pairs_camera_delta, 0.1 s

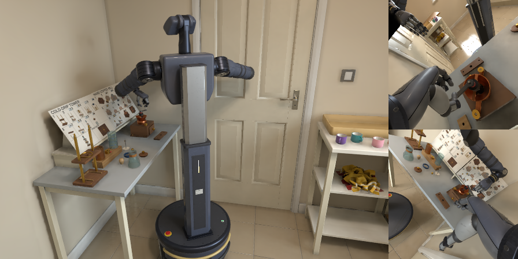R -28 -230 1953, 3 93 36, -99 6 -10, 96, tips 15 -12 123, 21 106 124, 4 106 125, -13 107 122, -28 104 102. L -398 -173 2079, 3 93 36, -95 -9 31, 8, tips 18 -30 107, 18 -63 108, 6 -44 74, -10 -41 66, -21 -40 59. Base. Camera 1541, -3 -93 -36

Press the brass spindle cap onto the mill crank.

R: position x=+0 y=+0 z=+0 index index_x=+0 index_y=+0 index_z=+0 | L: position x=+0 y=+0 z=+0 grip=+27 thumb thumb_x=+1 thumb_y=+19 thumb_z=+17 index index_x=+1 index_y=-25 index_z=+18 middle middle_x=-2 middle_y=-13 middle_z=+34 ring ring_x=+0 ring_y=+0 ring_z=+0 little little_x=+0 little_y=+0 little_z=+1 | base forward=+0 left=+0 turn_left=+0.0
